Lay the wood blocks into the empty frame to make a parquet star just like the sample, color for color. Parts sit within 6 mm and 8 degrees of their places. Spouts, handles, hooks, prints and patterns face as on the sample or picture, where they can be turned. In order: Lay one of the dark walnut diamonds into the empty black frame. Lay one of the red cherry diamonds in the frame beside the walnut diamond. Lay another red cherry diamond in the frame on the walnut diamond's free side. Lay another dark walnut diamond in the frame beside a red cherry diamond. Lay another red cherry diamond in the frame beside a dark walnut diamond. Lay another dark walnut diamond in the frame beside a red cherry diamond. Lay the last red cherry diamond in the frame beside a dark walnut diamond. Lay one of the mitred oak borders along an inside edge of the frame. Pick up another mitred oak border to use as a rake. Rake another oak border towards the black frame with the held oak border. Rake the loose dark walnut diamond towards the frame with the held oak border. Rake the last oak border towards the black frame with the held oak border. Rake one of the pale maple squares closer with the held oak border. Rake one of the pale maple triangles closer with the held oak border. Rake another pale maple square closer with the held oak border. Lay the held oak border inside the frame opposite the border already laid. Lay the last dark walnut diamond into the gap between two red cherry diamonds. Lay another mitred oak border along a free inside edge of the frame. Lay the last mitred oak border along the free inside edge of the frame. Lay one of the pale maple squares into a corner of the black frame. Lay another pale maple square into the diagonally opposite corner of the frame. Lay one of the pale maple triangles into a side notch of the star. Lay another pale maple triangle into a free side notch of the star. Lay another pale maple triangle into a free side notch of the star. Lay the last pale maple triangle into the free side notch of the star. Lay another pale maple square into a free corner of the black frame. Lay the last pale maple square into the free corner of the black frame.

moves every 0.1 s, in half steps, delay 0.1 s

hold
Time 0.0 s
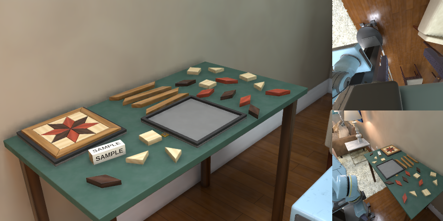C527 R665604550500600501571500570072e629526482

B505500500
B516500500
B527500500
B528500500
hold
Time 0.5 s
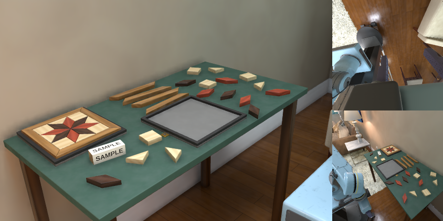C527 R659604556500600501571500570072e624526487

hold
hold
hold
hold
hold
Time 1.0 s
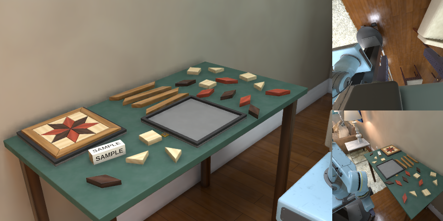C527 R658604557500600500571500570072e622526489

hold
R489506501500502500500
R472516503
R447532506500504500500
R424544511500508500500
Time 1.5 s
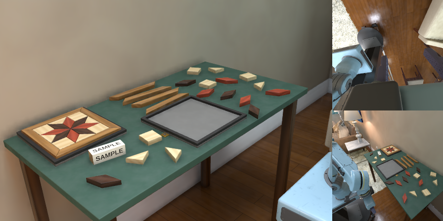C527 R651608558500600501572500569072e620526489

R405554513500512500500
R395560513500512500480
R392562513500512500500
R392562513500512500500
R392562513500510500500
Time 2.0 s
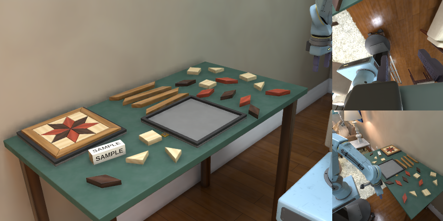C527 R626622561500600500579500561055e611528493

R392562513500510500500
R392562513500512500500e428534529
R392562513500512500500e423538528
R391564515500512500500e425542527
R396562514500512500500e429544525
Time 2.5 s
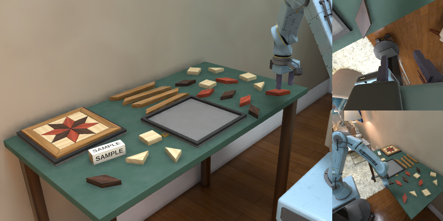C527 R593641566500600500586500551052e589539503

R403556512500510500500e434544521
R416548509502508501500e443540516
R440534508502506501500
R465520505500504500500
R483508502
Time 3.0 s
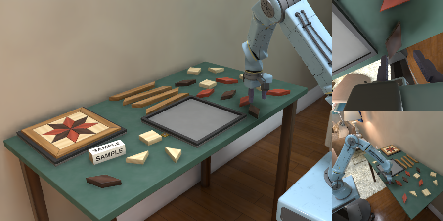C527 R574653568501600500589500545052e575548507

R494502501
hold
hold
hold
R502510501
R502520501
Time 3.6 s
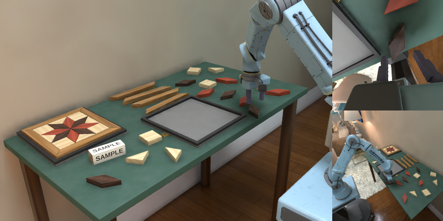C527 R573653568500600500589500545052e575549507

R502528501
R502530501502502501500
R502534501
R500532500
R498524499
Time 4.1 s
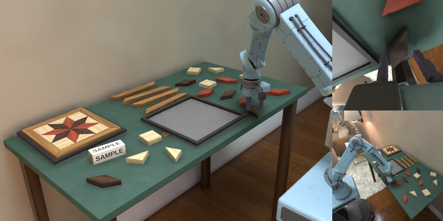C527 R573661569500600500590500544052e574552511

R501514498500500500480
R500506500
R500502500
hold
hold
